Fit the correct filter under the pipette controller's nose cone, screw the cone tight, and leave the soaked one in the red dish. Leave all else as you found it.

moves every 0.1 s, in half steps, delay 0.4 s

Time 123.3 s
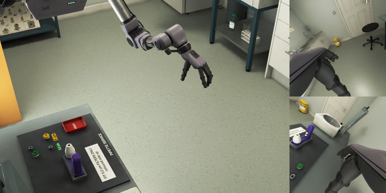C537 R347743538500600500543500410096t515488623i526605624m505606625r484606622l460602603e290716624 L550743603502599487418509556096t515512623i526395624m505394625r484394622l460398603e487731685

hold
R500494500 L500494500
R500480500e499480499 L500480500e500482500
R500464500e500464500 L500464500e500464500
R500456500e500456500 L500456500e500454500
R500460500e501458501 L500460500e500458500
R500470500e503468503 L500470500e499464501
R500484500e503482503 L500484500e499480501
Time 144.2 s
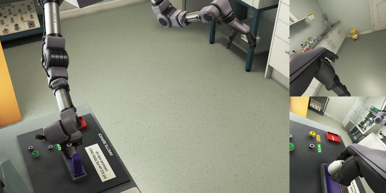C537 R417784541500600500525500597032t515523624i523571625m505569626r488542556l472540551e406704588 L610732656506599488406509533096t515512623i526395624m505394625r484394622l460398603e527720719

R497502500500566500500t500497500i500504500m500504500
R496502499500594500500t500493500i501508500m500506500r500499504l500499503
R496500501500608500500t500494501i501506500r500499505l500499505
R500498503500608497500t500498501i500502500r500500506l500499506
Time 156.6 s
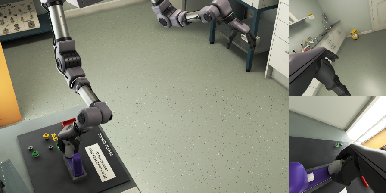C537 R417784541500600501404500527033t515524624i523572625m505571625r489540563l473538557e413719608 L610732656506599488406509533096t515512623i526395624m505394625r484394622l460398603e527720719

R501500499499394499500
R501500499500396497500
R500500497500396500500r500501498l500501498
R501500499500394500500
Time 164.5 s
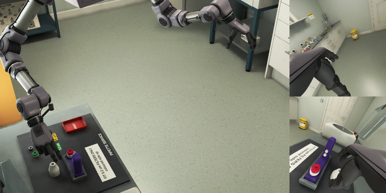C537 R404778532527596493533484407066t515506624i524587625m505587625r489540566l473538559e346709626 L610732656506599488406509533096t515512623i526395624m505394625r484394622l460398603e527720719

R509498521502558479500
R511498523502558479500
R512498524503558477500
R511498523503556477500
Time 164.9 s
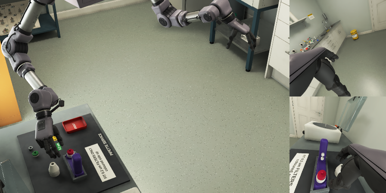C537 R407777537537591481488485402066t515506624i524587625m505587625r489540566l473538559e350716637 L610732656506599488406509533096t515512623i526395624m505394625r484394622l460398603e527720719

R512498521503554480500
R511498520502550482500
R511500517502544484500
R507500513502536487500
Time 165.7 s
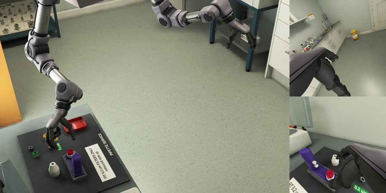C537 R411776546536580453418503442066t515506624i524587625m505587625r489540566l473538559e370727651 L610732656506599488406509533096t515512623i526395624m505394625r484394622l460398603e527720719

hold
R500502500500500500500
hold
hold
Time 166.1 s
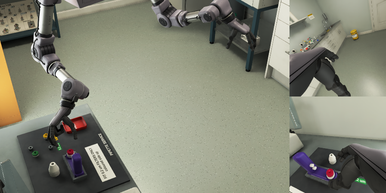C537 R412776547533579448410509457066t515506624i524587625m505587625r489540566l473538559e376729652 L610732656506599488406509533096t515512623i526395624m505394625r484394622l460398603e527720719

Rt500498501i500503501m500495499
Rt500492501i501508501m500479491
Rt500486500i501514500m500460469
Rt500485498i501514498m500464460
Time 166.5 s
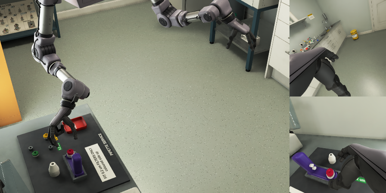C537 R412776547532579448410509458066t515506624i524587625m505587625r489540566l473538559e376729652 L610732656506599488406509533096t515512623i526395624m505394625r484394622l460398603e527720719

Rt501489498m500479461
hold
hold
Rm500500497
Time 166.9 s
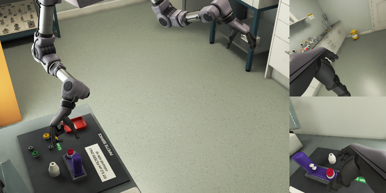C537 R412776547532579448410509457067t514495625i525599626m505555606r489540566l473538559e376729652 L610732656506599488406509533096t515512623i526395624m505394625r484394622l460398603e527720719

Rt500502501i500501500
R501508496t500505502i500497500
R506516492t500508502i500494500
R509518489t499510501i499491500
R507518490t499511500i499490499
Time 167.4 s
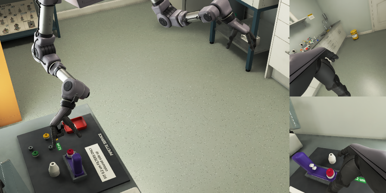C537 R412776547532579448410509457069t515488623i525601626m505543575r489540566l473538559e376729652 L610732656506599488406509533096t515512623i526395624m505394625r484394622l460398603e527720719

R504518490t500510499i499490499
R506518489t500509500i499490500
R509518489t500509500i499490500
R507518490t500510500i499490500
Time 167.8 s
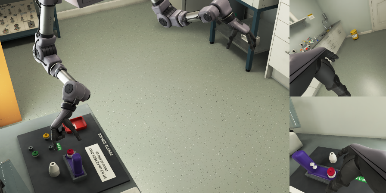C537 R413778546532579448410509457058t515496625i525594626m505544575r489540566l473538559e378730650 L610732656506599488406509533096t515512623i526395624m505394625r484394622l460398603e527720719

R506516492t500510500i500495500
R503512492t500503500i500499500
R501506496t500507499i499489498m500500498r500500499l500500499
Rt500497500i500499500m500500499r500500501l500499500
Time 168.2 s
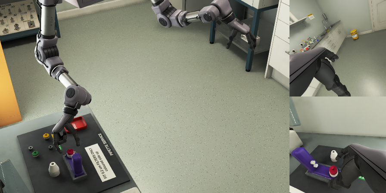C537 R414782544532579448410509457040t515508625i524582626m505544575r489540566l473538559e381730648 L610732656506599488406509533096t515512623i526395624m505394625r484394622l460398603e527720719

Rt500501500i500499500
Rt500502500i500501501m500500501r500500501l500500501
Rt500511499i499491499m500500497r500500497l500501498
Rt500502500i500498500m500500501r500500499l500501500
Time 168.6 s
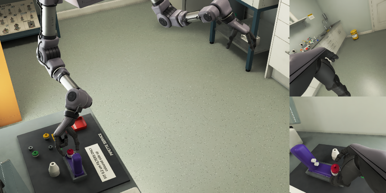C537 R415785542532579448410509457028t515516624i523575625m505544574r489540566l473538559e383730647 L610732656506599488406509533096t515512623i526395624m505394625r484394622l460398603e527720719

Rt500503500i500497500m500500501
Rt500503501i500497501r500500502
Rt500504500i500496500
Rt500505500i500495500
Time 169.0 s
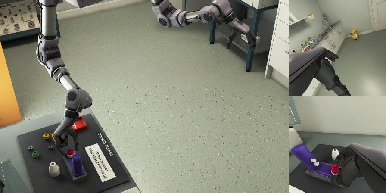C537 R415785542532579448410509457022t515520624i523571625m505544573r489540566l473538559e383730647 L610732656506599488406509533096t515512623i526395624m505394625r484394622l460398603e527720719

Rt500506500i500495500
hold
Rt500503499i500497499
Rt501508498i499492497m500500498r500500498l500500498
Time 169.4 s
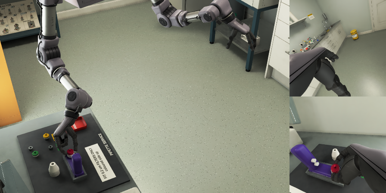C537 R415785542532579448410509457015t515524625i522566626m505544574r489540566l473538559e383730647 L610732656506599488406509533096t515512623i526395624m505394625r484394622l460398603e527720719

Rt501513496i499487495m500500497r500500497
Rt502514496i499487495m500500497l500500497
R500498500t502515496i499486495m500500497r500500497
R500484500m500500497r500500497l500500498
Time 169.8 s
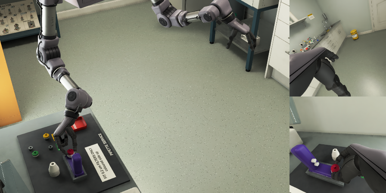C537 R415785542532579448410509457012t515526625i522564626m505544574r489540566l473538559e383730647 L610732656506599488406509533096t515512623i526395624m505394625r484394622l460398603e527720719

R500468503m500500497l500500498
R497468525500494500500m500500497r500500497l500500498
R495478552501486501500
R490496579501478501500t504515496m500500497r500501497l500501498
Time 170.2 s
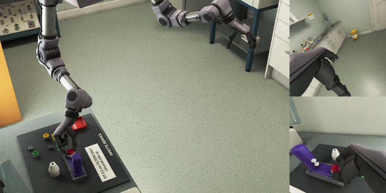C537 R415785542532579448410509457011t514527624i522563625m505544571r489540563l473538556e383730647 L610732656506599488406509533096t515512623i526395624m505394625r484394622l460398603e527720719

R490510593501472501500
R488518603501470501500m500500497r500501498l500501498
R491520603501472501500
R490520602501472501500m500501498r500501498l500501498
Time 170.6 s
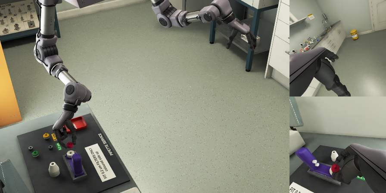C537 R415779548535579450412509453011t514527624i522563625m505544567r489540560l473538554e378730652 L610732656506599488406509533096t515512623i526395624m505394625r484394622l460398603e527720719

R490518596501474501500
R490516585503476500500
R493514571503478500500
R493510559500482500500
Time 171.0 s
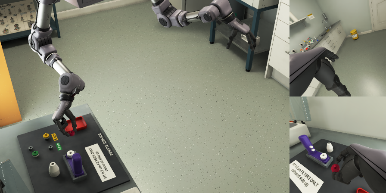C537 R413782569543581459424508436011t514527624i522563625m505544564r488541557l472539552e368724672 L610732656506599488406509533096t515512623i526395624m505394625r484394622l460398603e527720719

R496508548500486500500
R496508537500490500500
R497506523501494499500
R498502510501496499500
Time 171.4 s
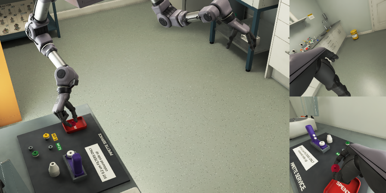C537 R411785588548582469436508423011t514527624i522563625m505545563r488542556l472540551e362716686 L610732656506599488406509533096t515512623i526395624m505394625r484394622l460398603e527720719

hold
R500500500
hold
R500502500
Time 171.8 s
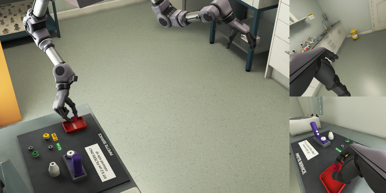C537 R411787597551582472442508419011t514527624i522563625m505545563r488542556l472540551e360712691 L610732656506599488406509533096t515512623i526395624m505394625r484394622l460398603e527720719

R500514500
R500526500
R500528500
R499526499
R499520499
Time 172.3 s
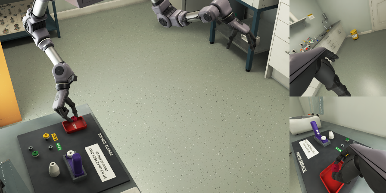C537 R410787597551582473443509418011t514527624i522563625m505545563r488542556l472540551e360712691 L610732656506599488406509533096t515512623i526395624m505394625r484394622l460398603e527720719

R500514500
R500508500
hold
hold
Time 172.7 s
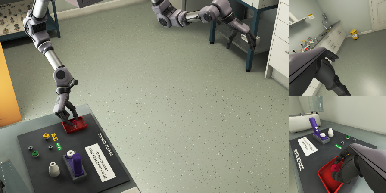C537 R410793597551582473443509418011t514527624i522563625m505545563r488542556l472540551e360713689 L610732656506599488406509533096t515512623i526395624m505394625r484394622l460398603e527720719

Rt502511497i499489497r500501500
Rt501504499i500496499r500501500
Rt500499500i500501500r500499500
Rr500499500
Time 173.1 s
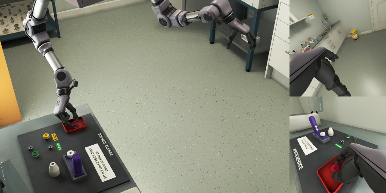C537 R410795597551582473443509418011t515527624i522563625m505545563r488542556l472540551e360714688 L610732656506599488406509533096t515512623i526395624m505394625r484394622l460398603e527720719

Rt500499500i500501500
R501498501t500499500
R501488501t500497500i500503500
R499476499t500493500i500507500m500499503r500499503l500499502
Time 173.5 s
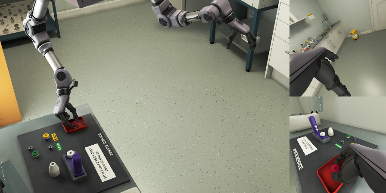C537 R410795597551582473443509418013t515526624i522564625m505545563r488542556l472540551e360714688 L610732656506599488406509533096t515512623i526395624m505394625r484394622l460398603e527720719

R490462490500502500500i501508500m500499507r500499505l501498505
R478456477499506501500m500498507r500500507l501498507
R457472452500512500500m500500506r500499506
R436492431499516499500i500501500m500500505r500499505l500500504
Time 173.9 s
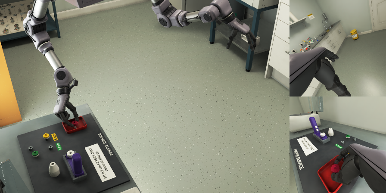C537 R410793597551582473443509418016t514524624i522566625m505545563r488542556l472540551e360714689 L610732656506599488406509533096t515512623i526395624m505394625r484394622l460398603e527720719

R425500419497520497500
R420504416499522499500r500500502
R424504418499520499500
R428502422497520500500
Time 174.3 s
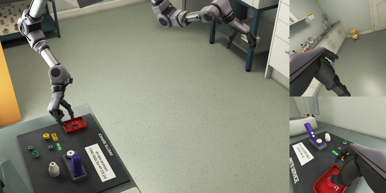C537 R404786590550581470438509422025t514518624i523573625m505543571r489541563l473538558e355712686 L610732656506599488406509533096t515512623i526395624m505394625r484394622l460398603e527720719

R432502429497518500500
R442504439499516499500t501501500
R453502448499514499500
R463502458500512500500
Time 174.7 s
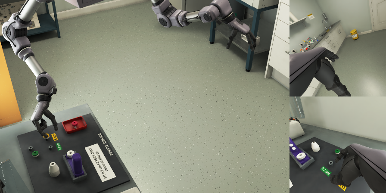C537 R387787572546580462428509431025t514518624i523574625m505543574r489540566l473538559e342709667 L610732656506599488406509533096t515512623i526395624m505394625r484394622l460398603e527720719

R472502471500508500500
R482502481499506501500
R490500490
hold
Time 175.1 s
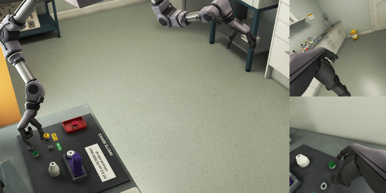C537 R375787559543579456421509440024t515519624i523574625m505543574r489540566l473538559e337706654 L610732656506599488406509533096t515512623i526395624m505394625r484394622l460398603e527720719

hold
hold
hold
hold
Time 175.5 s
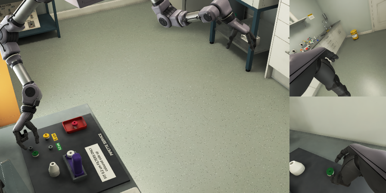C537 R371787555541579454419509443024t515519624i523574625m505543574r489540566l473538559e337706650 L610732656506599488406509533096t515512623i526395624m505394625r484394622l460398603e527720719

R501502501
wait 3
R506514492
R512528486
R517532483
